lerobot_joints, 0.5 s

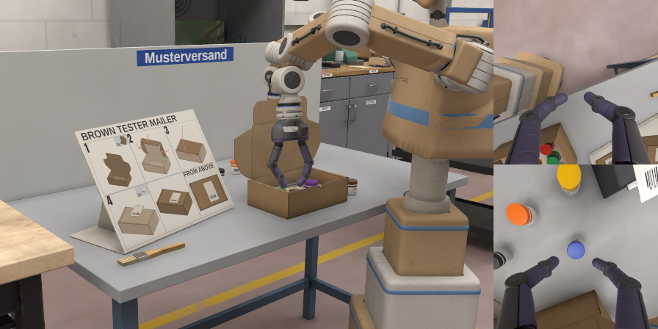R joints 110 46 -127 98 -65 10 -51, 398 -371 100, 0 0 -100, -98 -18 0, 52, tips 0 -35 146, 0 34 146. L joints 114 10 -122 92 -72 22 7, 399 200 152, -6 16 -99, 94 35 0, 25, tips 0 21 146, 0 -21 146. Torso joints 516. Base. Camera 550 1575 548, -3 -97 -25, -100 3 2
{"right_j1.pos": 110.0, "right_j2.pos": 45.7, "right_j3.pos": -127.2, "right_j4.pos": 97.8, "right_j5.pos": -65.1, "right_j6.pos": 10.0, "right_j7.pos": -50.6, "right_grip.pos": 41, "right_thumb_x.pos": 0.0, "right_thumb_y.pos": -34.6, "right_thumb_z.pos": 145.5, "right_index_x.pos": 0.0, "right_index_y.pos": 33.9, "right_index_z.pos": 146.3, "left_j1.pos": 113.5, "left_j2.pos": 10.5, "left_j3.pos": -121.6, "left_j4.pos": 92.2, "left_j5.pos": -72.4, "left_j6.pos": 22.4, "left_j7.pos": 7.2, "left_grip.pos": 20, "left_thumb_x.pos": 0.0, "left_thumb_y.pos": 21.0, "left_thumb_z.pos": 146.1, "left_index_x.pos": 0.0, "left_index_y.pos": -20.6, "left_index_z.pos": 146.2, "t1.pos": 515.9, "forward.pos": 0.0, "left.pos": 0.0, "turn_left.pos": 0.0}

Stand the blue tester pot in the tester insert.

{"right_j1.pos": 102.0, "right_j2.pos": 45.5, "right_j3.pos": -124.5, "right_j4.pos": 94.6, "right_j5.pos": -62.8, "right_j6.pos": 5.5, "right_j7.pos": -52.4, "right_grip.pos": 41, "right_thumb_x.pos": 0.0, "right_thumb_y.pos": -34.7, "right_thumb_z.pos": 145.6, "right_index_x.pos": 0.0, "right_index_y.pos": 33.5, "right_index_z.pos": 146.3, "left_j1.pos": 113.5, "left_j2.pos": 10.5, "left_j3.pos": -121.6, "left_j4.pos": 92.1, "left_j5.pos": -72.4, "left_j6.pos": 22.4, "left_j7.pos": 7.2, "left_grip.pos": 20, "left_thumb_x.pos": 0.0, "left_thumb_y.pos": 21.3, "left_thumb_z.pos": 146.1, "left_index_x.pos": 0.0, "left_index_y.pos": -20.9, "left_index_z.pos": 146.3, "t1.pos": 515.9, "forward.pos": 0.0, "left.pos": 0.0, "turn_left.pos": 0.0}
